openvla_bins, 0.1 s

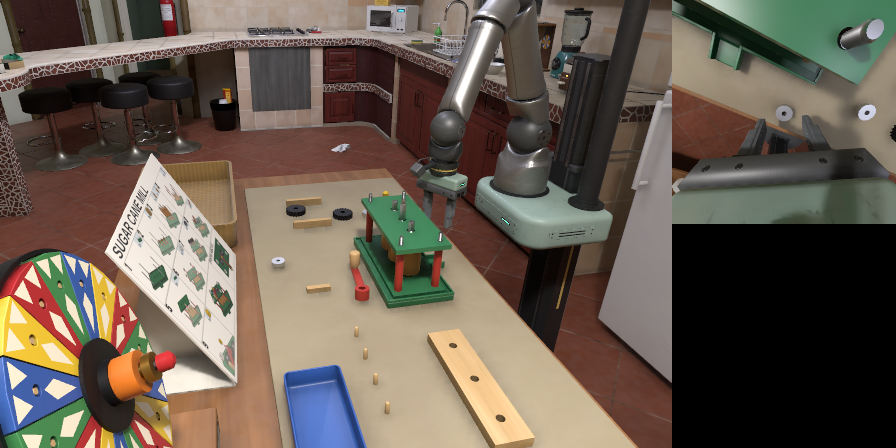R 247 -12 1196, -1 90 44, -68 -33 65, 51. Base. Camera 592, 1 -90 -45

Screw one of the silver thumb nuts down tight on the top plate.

128 132 130 128 131 129 118 128 128 128
